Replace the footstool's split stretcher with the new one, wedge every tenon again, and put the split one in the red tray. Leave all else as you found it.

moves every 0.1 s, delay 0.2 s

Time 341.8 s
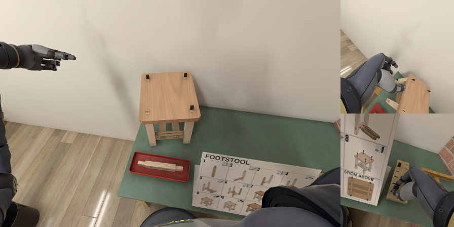C554 R644692269464592516527494596000t515537624i516553626m506545563r490543556l478542551e594611216 L418575370579545541559462429037t515489625i515418625m506457574r490460566l479461559e398596270 E486554

R496503501499500493500
R495503500498500490500
R496504500498501491500
R498505500
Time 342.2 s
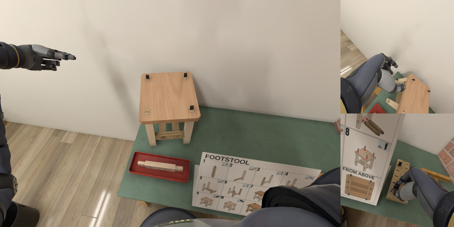C554 R643694269471595515527493596000t515537624i516553626m506545563r490543556l478542551e591612215 L418575370579546541559462429037t515489625i515418625m506457574r490460566l479461559e398596270 E486554

R500504500500500499500
hold
hold
hold
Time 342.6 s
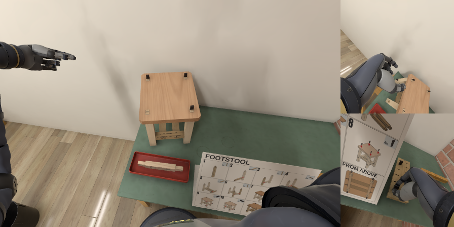C554 R643696269477596514527492596000t515537624i516553626m506545563r490543556l478542551e587612213 L418575370579545541559462429037t515489625i515418625m506457574r490460566l479461559e398596270 E486554

R499500500
hold
hold
R500501501
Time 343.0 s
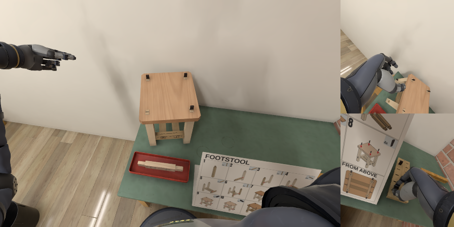C554 R643696269477596514527492596000t515537624i516553626m506545563r490543556l478542551e587613213 L418575370579545541559462429037t515489625i515418625m506457574r490460566l479461559e398596270 E486554

Rt502510497i502490497
hold
hold
hold
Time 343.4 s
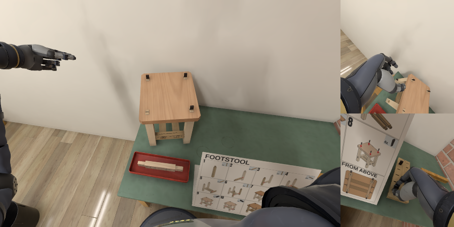C554 R642696270477596514527492596000t515537624i517553626m506545563r490543556l478542551e587613213 L418575370579546541559462429037t515489625i515418625m506457574r490460566l479461559e398596270 E486554

Rt501508498i500493498
Rt500503499i500498499
Rt500499500i500501500
Rt500499500i500503501
